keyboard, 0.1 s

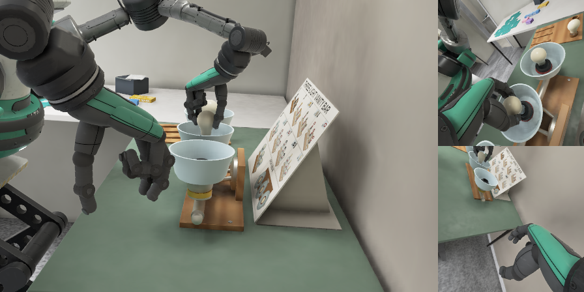R -100 224 506, 1 100 -1, 75 0 66, 62, tips 14 8 124, 23 85 125, 6 85 126, -10 40 66, -22 39 60. L -13 277 1064, -1 100 0, 81 1 -59, 33, tips 16 -22 124, 24 -69 125, 7 -69 125, -10 -43 56, -22 -42 51. Base. Camera 457, 2 30 95, 100 -6 0

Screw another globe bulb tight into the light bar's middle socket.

L> x14 thumb 1 9 2 index 0 -4 1 middle 0 -3 1
